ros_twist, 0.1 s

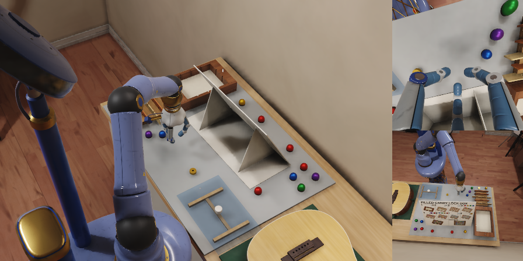R 402 399 96, 2 3 -100, 69 72 4, 31, tips 0 -24 146, 20 12 146, -20 12 146. Base. Camera -175 -678 1441, 36 58 -73, 85 -53 0

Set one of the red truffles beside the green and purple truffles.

twist: {linear: {x: 0.003, y: -0.238, z: 0.001}, angular: {x: 0.08, y: -0.04, z: 0.04}}
gripper: {position: 0.033}
thumb: {thumb_x: 0.000, thumb_y: 0.000, thumb_z: 0.000}
index: {index_x: 0.000, index_y: 0.000, index_z: 0.000}
middle: {middle_x: 0.000, middle_y: 0.000, middle_z: 0.000}
cmd_vel: {linear: {x: 0.000, y: 0.000}, angular: {z: 0.00}}
